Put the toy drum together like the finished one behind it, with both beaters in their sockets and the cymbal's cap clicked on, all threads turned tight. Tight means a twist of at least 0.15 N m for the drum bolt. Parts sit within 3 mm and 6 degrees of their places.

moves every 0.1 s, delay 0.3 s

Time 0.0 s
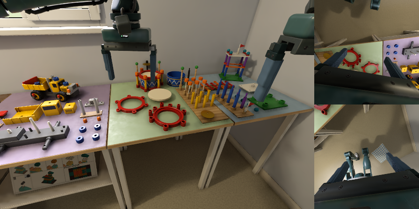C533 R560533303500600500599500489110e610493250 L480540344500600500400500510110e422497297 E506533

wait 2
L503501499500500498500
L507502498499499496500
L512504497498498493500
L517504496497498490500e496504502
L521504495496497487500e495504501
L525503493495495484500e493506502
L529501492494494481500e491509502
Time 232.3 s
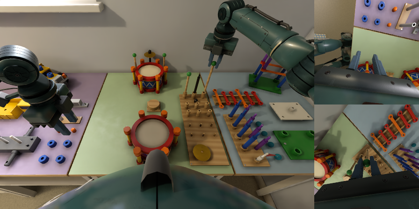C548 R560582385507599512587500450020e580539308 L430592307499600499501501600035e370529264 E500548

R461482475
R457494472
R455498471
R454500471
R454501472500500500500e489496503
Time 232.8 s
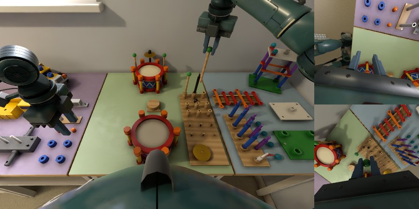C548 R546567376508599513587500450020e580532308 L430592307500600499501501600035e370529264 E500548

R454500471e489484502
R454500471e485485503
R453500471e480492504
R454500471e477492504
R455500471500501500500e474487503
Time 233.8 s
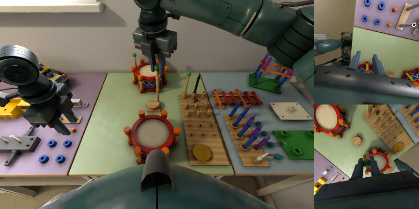C548 R497567344508599513586500449020e563526311 L430592307499600499501501600035e370529264 E500548

R468524479501500500500e475511499
R478535486e483518500
R489541494e492521501
R496542498e500521501
R499534499
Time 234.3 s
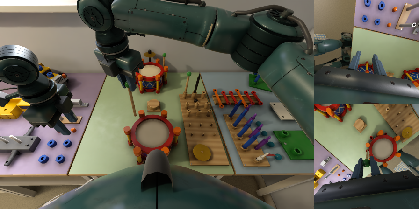C548 R476574331509599514586500449020e545527311 L430592307500600499501501600035e370529264 E500548

R500520500
R500508500
hold
hold
hold
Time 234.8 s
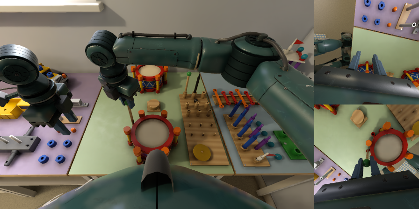C548 R474591330508599514586500449020e543537311 L430592307500600499501501600035e370529264 E500548

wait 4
R499503500499500501500
R498506500
R499508500
R499508500
R500511500
R500515500
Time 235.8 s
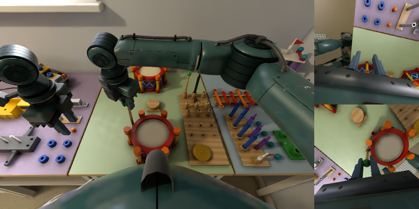C548 R473592330507599513586500449020e543538311 L430592307500600499501501600035e370529264 E500548

R500516500
R500514500
R500509500
hold
R500500500
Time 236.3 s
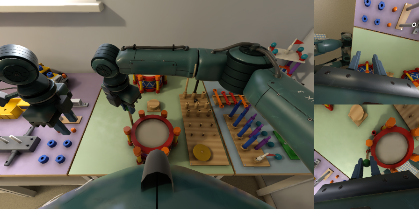C548 R473599330507599513586500449020e543542311 L430592307500600499501501600035e370529264 E500548

hold
R500500500500500500518
hold
hold
hold
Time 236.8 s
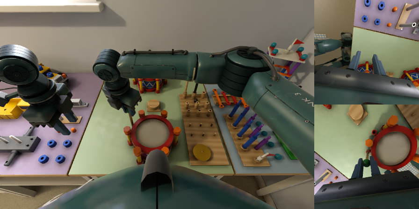C548 R473601330507599513586500449021e543543311 L430592307500600499501501600035e370529264 E500548

hold
hold
R500497500
R500484500
R502471501500499500500
